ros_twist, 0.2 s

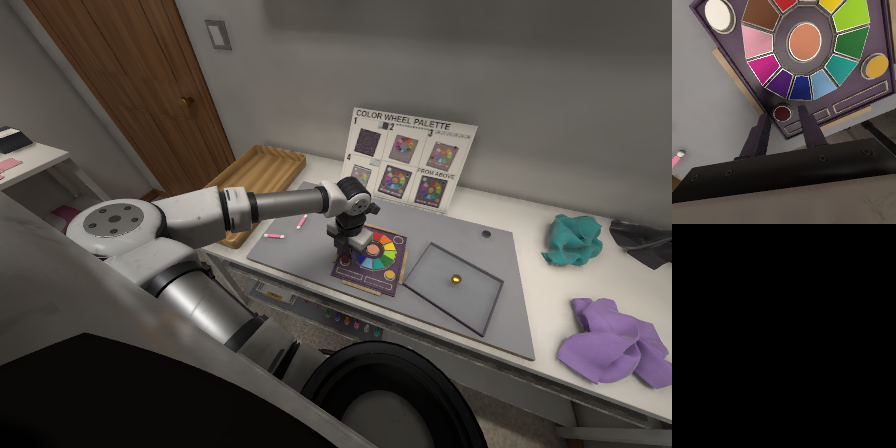R 573 172 819, 1 0 -100, -17 -99 0, 40. Base. Camera 239 36 1360, 59 30 -75, 46 -89 0

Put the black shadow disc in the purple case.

twist: {linear: {x: 0.101, y: -0.119, z: 0.074}, angular: {x: 0.00, y: 0.00, z: 0.00}}
gripper: {position: 0.040}
cmd_vel: {linear: {x: 0.000, y: 0.000}, angular: {z: 0.00}}
